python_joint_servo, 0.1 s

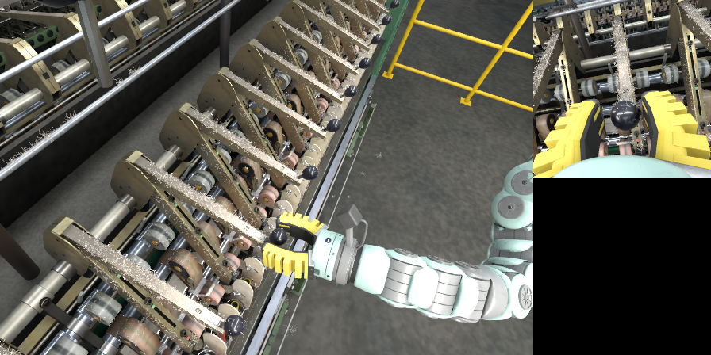R joints 12 8 -29 22 -105 -16 46, 740 -79 1408, 70 -68 -21, -70 -71 -3, 39. Torso joints 984. Camera 906 153 1879, -31 -57 -76, -93 35 12
arm.servo_j([0.212, 0.138, -0.511, 0.383, -1.840, -0.280, 0.805])
arm.gripper.move(0.039)
torso.move(0.984)

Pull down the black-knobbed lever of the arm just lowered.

arm.servo_j([0.179, 0.134, -0.521, 0.394, -1.860, -0.283, 0.781])
arm.gripper.move(0.073)
